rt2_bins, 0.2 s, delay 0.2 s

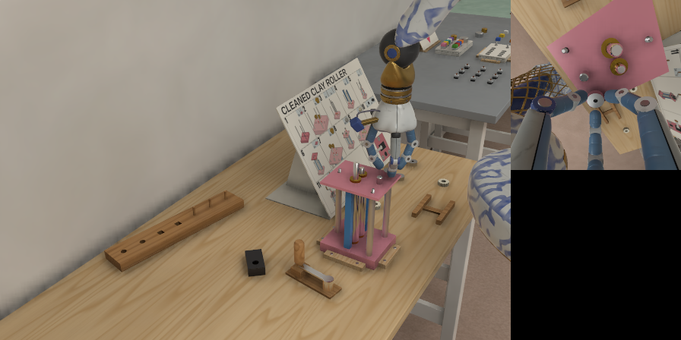R 307 241 204, 0 0 -100, 87 -50 0, 28, tips 0 -22 146, 19 12 146, -20 10 146. Base. Camera -532 914 785, 80 -35 -48, -42 -91 -5

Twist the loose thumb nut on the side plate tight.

0 128 128 129 128 128 214 203 128 128 128 128 128 128 128 128 128 128 128 128
